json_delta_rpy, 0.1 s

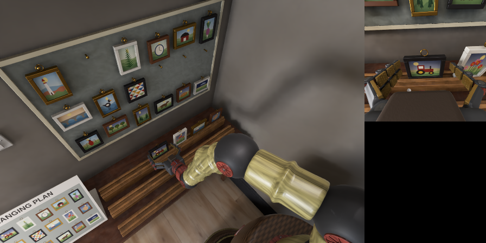R 735 62 132, 92 -2 -38, -2 -100 1, 132. Base. Camera 257 293 1037, 49 -39 -78, -62 -79 1

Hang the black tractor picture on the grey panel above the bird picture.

{"arm": {"position": {"x": 4.3, "y": 0.1, "z": -1.5}, "rotation": {"roll": 0.0, "pitch": 0.5, "yaw": 0.0}}}
